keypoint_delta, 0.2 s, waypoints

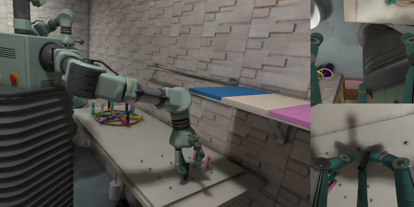R 150 378 644, 28 96 2, -95 27 15, 32, tips 0 -23 146, 21 12 146, -21 12 146. L -509 113 1234, 0 100 0, 93 0 -36, 142, tips 0 82 147, 71 -41 147, -71 -41 147. Base. Camera 1279, 3 25 97, 99 -10 0

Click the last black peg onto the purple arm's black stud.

R500502500493501501507497498t500504500i496498500m503497500 L500500500 B500500500
